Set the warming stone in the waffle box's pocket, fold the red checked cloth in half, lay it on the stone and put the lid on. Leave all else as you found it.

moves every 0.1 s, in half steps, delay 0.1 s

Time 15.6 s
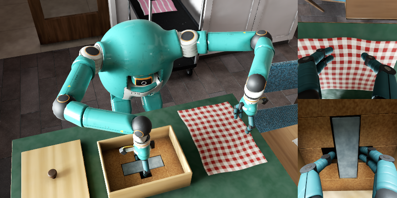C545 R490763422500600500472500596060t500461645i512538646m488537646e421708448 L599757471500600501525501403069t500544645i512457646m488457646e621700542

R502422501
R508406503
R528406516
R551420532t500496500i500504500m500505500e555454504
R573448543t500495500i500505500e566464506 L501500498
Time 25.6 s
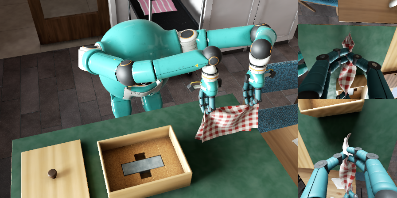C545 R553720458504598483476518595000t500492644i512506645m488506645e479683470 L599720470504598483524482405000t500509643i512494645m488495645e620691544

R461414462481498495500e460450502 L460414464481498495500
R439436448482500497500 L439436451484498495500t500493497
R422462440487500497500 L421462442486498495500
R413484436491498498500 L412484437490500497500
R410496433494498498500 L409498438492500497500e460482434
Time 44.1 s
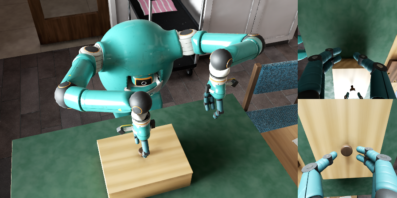C545 R490731422501600503473498596047t500466645i512529646m488530646e425693451 L559720454502600493528493404030t500524646i512477647m488477647e602685513

R486442545i500503500e479450521
R487452543m500503500e481468515
R490466533t500499500e486478512
R494480521e493480510
hold
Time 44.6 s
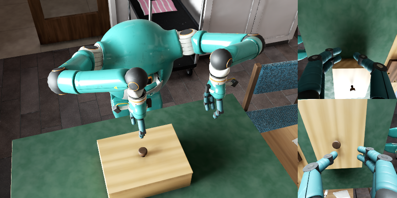C545 R487717432501600502473498596050t500466646i512533646m488533647e420681455 L559720454502600493528493404030t500524646i512477647m488477647e602685513

hold
hold
hold
hold
hold
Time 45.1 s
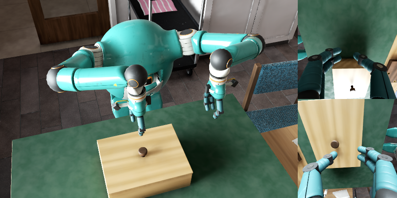C545 R487716433501600503473498596050t500466646i512533646m488533646e420680456 L559720454502600493528493404030t500524646i512477647m488477647e602685513

hold
hold
hold
hold
hold
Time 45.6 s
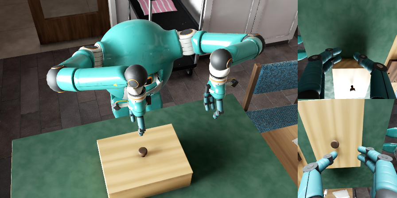C545 R487716433501600503473498596050t500466646i512533646m488533646e420680456 L559720454502600493528493404030t500524646i512477647m488477647e602685513

done
